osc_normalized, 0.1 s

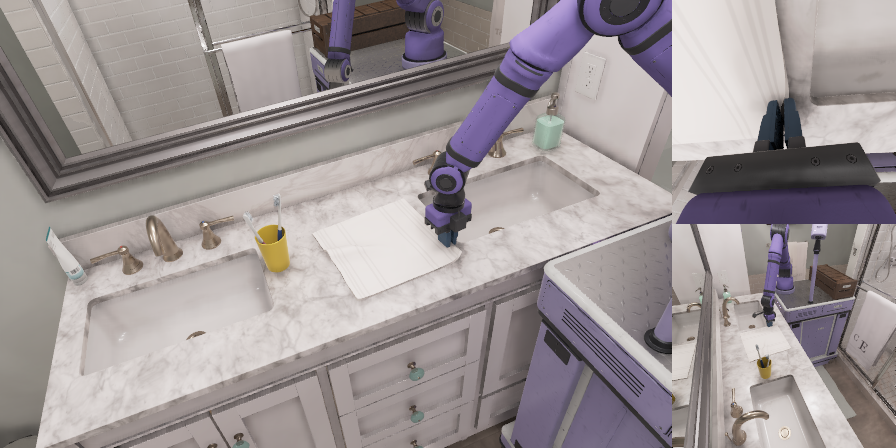R 519 412 937, 0 0 -100, 11 -99 0, 6. Camera -181 852 1669, 76 -19 -63, -33 -94 -12

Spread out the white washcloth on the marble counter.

[0.000, 0.000, 0.000, 0.000, 0.000, 0.000, 0.29]
